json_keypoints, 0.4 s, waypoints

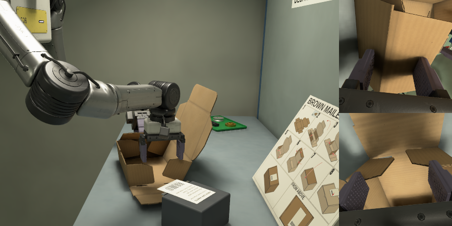R 487 -119 915, 0 0 -100, -95 -30 0, 94. L 406 97 906, 22 -67 -71, 22 -68 70, 62. Base. Camera 548 -1072 1253, -4 97 -22, 100 5 2
{"right": {"points": [486.7, -119.7, 1035.3, 541.3, -102.1, 915.5, 432.6, -136.4, 915.1]}, "left": {"points": [379.6, 177.4, 991.4, 414.9, 69.4, 935.2, 397.0, 124.8, 877.3]}, "base": [0.0, 0.0, 0.000]}

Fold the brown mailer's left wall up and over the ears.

{"right": {"points": [484.6, -120.4, 1023.3, 535.3, -103.6, 903.6, 434.9, -136.2, 903.0]}, "left": {"points": [379.3, 177.2, 990.5, 414.6, 69.4, 933.8, 396.6, 124.9, 876.3]}, "base": [0.0, -0.1, 0.000]}
